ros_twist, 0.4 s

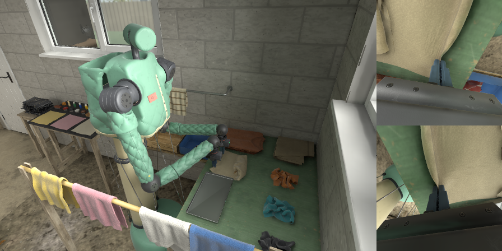R 443 190 824, 4 0 -100, 100 0 4, 2. L 456 355 824, 4 0 -100, -100 0 -4, 2. Base. Camera 837 -1029 1974, -37 77 -53, 92 40 -6

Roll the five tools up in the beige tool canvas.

right_twist: {linear: {x: 0.025, y: 0.000, z: 0.049}, angular: {x: 0.01, y: -0.05, z: 0.00}}
right_gripper: {position: 0.003}
left_twist: {linear: {x: 0.022, y: -0.001, z: 0.048}, angular: {x: 0.00, y: -0.06, z: 0.00}}
left_gripper: {position: 0.003}
cmd_vel: {linear: {x: 0.000, y: 0.000}, angular: {z: 0.000}}
